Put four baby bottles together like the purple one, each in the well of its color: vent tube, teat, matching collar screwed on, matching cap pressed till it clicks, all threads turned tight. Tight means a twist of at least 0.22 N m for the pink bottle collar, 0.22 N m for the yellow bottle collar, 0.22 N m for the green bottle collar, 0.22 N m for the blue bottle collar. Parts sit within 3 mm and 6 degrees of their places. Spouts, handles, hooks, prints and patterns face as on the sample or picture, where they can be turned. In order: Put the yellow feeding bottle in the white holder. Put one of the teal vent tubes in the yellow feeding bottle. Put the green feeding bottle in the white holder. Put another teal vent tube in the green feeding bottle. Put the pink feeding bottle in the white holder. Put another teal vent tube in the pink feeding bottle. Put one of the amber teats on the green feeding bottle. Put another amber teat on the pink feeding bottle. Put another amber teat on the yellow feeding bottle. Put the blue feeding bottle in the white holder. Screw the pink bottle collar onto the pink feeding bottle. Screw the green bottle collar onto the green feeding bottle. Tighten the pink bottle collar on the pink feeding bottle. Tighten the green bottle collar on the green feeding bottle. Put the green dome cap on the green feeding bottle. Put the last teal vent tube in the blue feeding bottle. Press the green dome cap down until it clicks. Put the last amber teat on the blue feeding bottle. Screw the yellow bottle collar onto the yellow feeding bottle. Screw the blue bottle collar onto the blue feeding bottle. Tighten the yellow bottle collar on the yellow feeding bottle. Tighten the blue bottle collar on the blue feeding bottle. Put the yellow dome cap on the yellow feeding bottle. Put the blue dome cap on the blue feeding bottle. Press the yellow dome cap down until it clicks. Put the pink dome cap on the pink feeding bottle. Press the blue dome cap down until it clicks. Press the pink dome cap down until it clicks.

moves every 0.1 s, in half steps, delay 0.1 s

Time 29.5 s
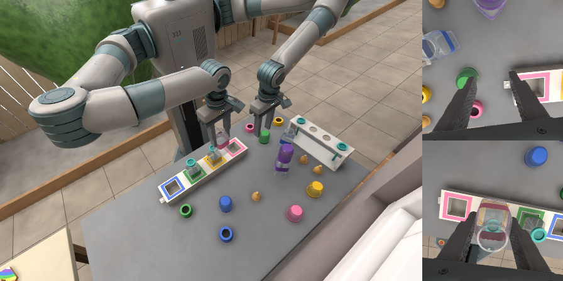C549 R495637368500600500421500438051e422557323 L540654390500600500421499439054e593548441

R554576596 L641508562e565510617
R545598582502506499500 L640508560e558512616
R536606569 L638510561e550514614
R527592556 L634512559e543516608
R519570540 L628514555e535520597
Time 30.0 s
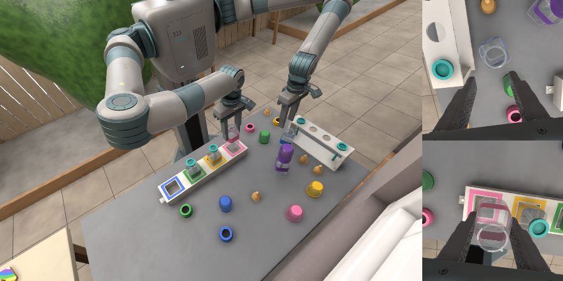C549 R505653385499600500419500442051e445566327 L568656401499600500421499439054e607550465

R510542524499502498500 L605514547e525516579
R504520512 L578512536
L545508522
L521502510
hold
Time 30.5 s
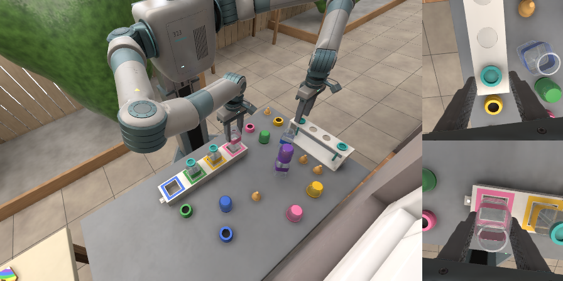C549 R508660389500600500418500442051e451573329 L586658409499600500421499439054e612553481

hold
hold
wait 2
L495498498
R495498498 L494498497
hold
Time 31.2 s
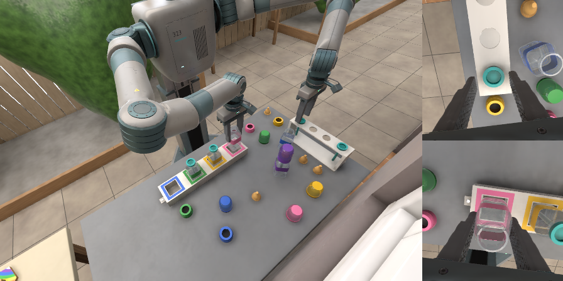C549 R508660389500600500418500442051e451573329 L586659409500600500421500439054e612553481

hold
hold
hold
R498512501 L498514501
R498526501 L498528501e503532494
R498544501 L498530501e504540495
